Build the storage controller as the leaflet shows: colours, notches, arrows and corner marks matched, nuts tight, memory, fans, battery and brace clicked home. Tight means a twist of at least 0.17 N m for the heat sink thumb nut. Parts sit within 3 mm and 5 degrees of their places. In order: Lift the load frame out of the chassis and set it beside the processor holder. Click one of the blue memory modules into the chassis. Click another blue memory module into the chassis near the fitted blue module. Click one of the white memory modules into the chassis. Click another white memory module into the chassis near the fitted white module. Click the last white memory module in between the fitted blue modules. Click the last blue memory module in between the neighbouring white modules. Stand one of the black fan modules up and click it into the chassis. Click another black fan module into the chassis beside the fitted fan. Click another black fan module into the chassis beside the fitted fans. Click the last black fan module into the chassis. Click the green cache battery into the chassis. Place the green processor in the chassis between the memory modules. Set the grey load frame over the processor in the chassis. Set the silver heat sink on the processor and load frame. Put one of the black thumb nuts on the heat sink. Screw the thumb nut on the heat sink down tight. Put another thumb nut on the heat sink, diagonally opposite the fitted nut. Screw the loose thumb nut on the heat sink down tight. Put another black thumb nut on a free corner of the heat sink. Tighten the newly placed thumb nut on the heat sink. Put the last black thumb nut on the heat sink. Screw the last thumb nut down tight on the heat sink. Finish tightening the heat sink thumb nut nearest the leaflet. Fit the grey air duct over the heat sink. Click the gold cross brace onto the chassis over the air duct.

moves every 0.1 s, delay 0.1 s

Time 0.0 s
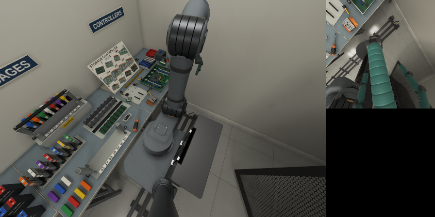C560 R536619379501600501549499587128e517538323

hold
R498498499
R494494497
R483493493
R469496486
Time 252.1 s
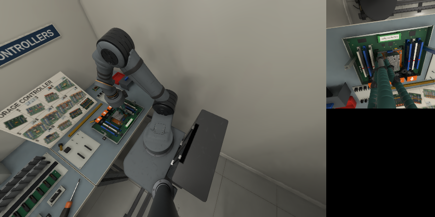C560 R432672343499600500510500401020e465551333

R500499500500497500510
R500499500500478500509
R500500500500457500500
R500500500500448500500
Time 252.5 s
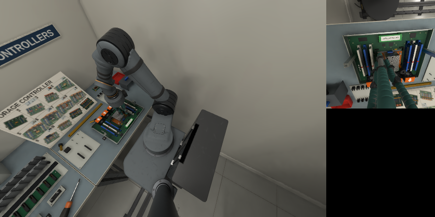C560 R431672343499600500524501403027e465550333

R500500500499447500500
R500500500499447500500
R500500500500447500500
R500500500500448500500
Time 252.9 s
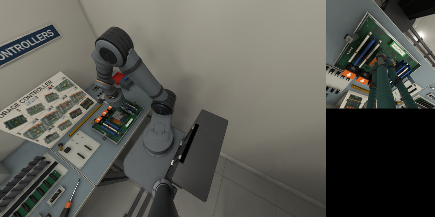C560 R431672343499600500591500459029e464550333

R501500500500447500500
R500500500500447501500
R500500500500447501500e501502500
R500500500500448500500
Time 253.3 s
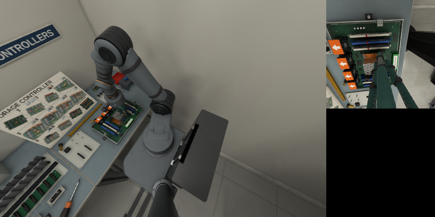C560 R431672343499600500593501537029e464550333

R500500500500447500500
R500500500500447500500
R500500500500447500500
R500500500500447500500
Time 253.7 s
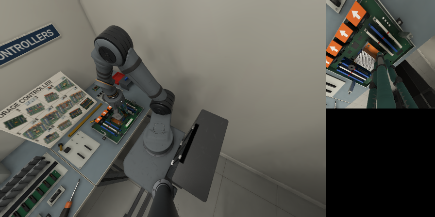C560 R431671343499600500537500593029e464549333

R500500500500447500500
R500500500500447500500
R500500500500447500500
R500500500500447500500e501501500
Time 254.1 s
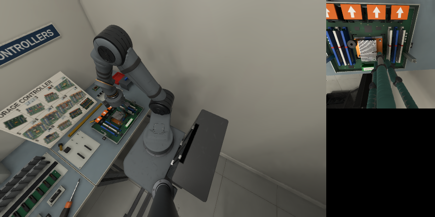C560 R431671343499600500468500595029e464549333

R500500500500447500500
R500500500500447500500
R500500500500447500500
R500500500500447500500
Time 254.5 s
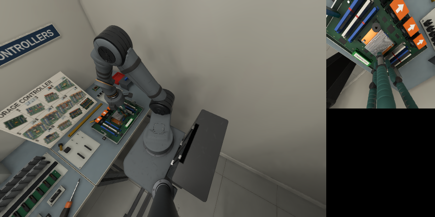C560 R431672343499600500409499542029e463549333

R500500500500455500483
R500500500500492500500
R500500500500532500500
R500500500501550500500e502503499
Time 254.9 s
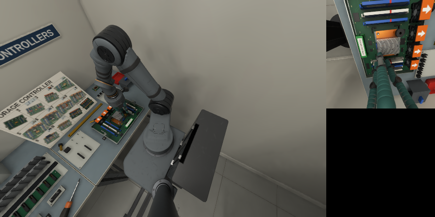C560 R431672343500600500400499491023e463549333

R500500500500553500500
R500500500500553500500
R500500500500553500500
R500500500500553500500
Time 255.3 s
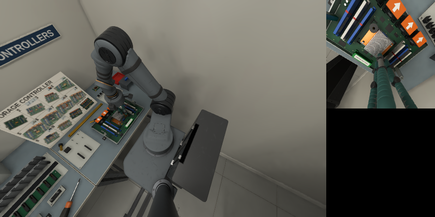C560 R431672343499600500430499571020e464550333

R501500500500554500500
R500500500500553500500
R500500500500553500500
R500500500500553500500
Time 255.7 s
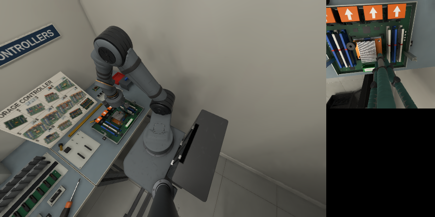C560 R431672343499600500504500600020e464550333

R500500499500553500500e503503499
R500500499500553500500
R500500499500553500500
R500500499500553500500
